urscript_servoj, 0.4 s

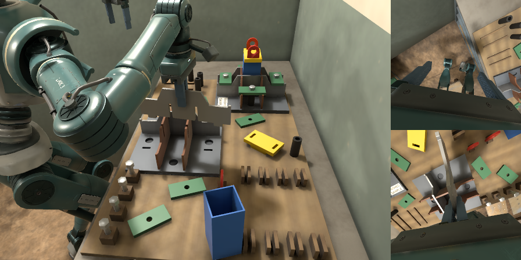R joints 95 104 -74 129 -78 107 -93, 258 -424 198, 0 -2 -100, -87 -50 1, 6. L joints 113 33 -89 104 -68 98 -107, 404 102 266, 0 0 -100, 0 -100 0, 110. Torso joints 320. Base. Camera -110 -890 549, 52 61 -60, 73 -68 -5
servoj([1.6645, 1.8111, -1.2957, 2.2601, -1.3653, 1.8702, -1.6176]) # right
rq_move(241) # right
servoj([1.9765, 0.5693, -1.5497, 1.8096, -1.1785, 1.7181, -1.8667]) # left
rq_move(0) # left
set_torso([0.320])
set_base([0.000, 0.000, 0.0000])

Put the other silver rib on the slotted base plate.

servoj([1.6650, 1.8096, -1.2919, 2.3718, -1.3201, 1.8396, -1.6869]) # right
rq_move(255) # right
servoj([1.9781, 0.5703, -1.5484, 1.8099, -1.1774, 1.7192, -1.8671]) # left
set_base([0.000, 0.000, 0.0004])
